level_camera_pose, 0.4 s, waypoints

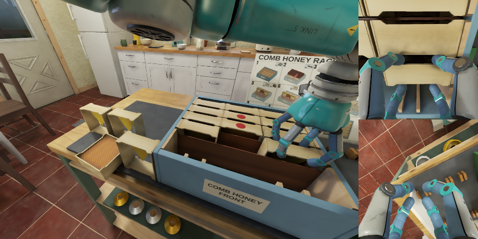R 487 145 -79, 3 100 1, 10 -1 99, 22, tips 0 -18 123, 18 0 123, 0 18 123, -18 0 123. L 257 224 213, -1 100 -2, 92 1 39, 60, tips 0 37 123, 37 0 123, 0 -37 123, -36 0 123. Base. Head 28 34. Camera 357, 0 56 83, 100 0 0
R622536230503600501510499599022t500500500i500500500m500500500r500500500 L564556303499600498592501539060t500500500i500500500m500500500r500500500 B500500500 E500500

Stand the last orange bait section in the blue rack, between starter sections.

Rt500499500i501500500 L560545304499600499592501539070t500506500i506500500m500494500r493500500
